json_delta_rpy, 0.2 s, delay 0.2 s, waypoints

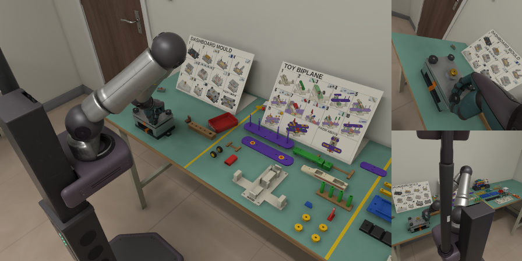R 405 141 104, 3 2 -100, 85 52 4, 21, tips 15 29 124, 24 64 125, 6 67 125, -10 40 64, -21 39 57. Base. Camera -232 -829 941, 52 58 -63, 69 -72 -8

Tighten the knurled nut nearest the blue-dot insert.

{"arm": {"position": {"x": 1.1, "y": 0.6, "z": 0.4}, "rotation": {"roll": 0.0, "pitch": -0.5, "yaw": -16.5}, "grip": 0.06, "thumb": {"thumb_x": 2.2, "thumb_y": 21.1, "thumb_z": -7.1}, "index": {"index_x": -1.7, "index_y": -11.6, "index_z": -3.2}, "middle": {"middle_x": -0.5, "middle_y": -10.0, "middle_z": -4.0}, "ring": {"ring_x": 0.1, "ring_y": 0.1, "ring_z": -4.7}, "little": {"little_x": 0.1, "little_y": 0.8, "little_z": -3.5}}, "base": {"forward": -0.1, "left": -0.1, "turn_left": 0.0}}
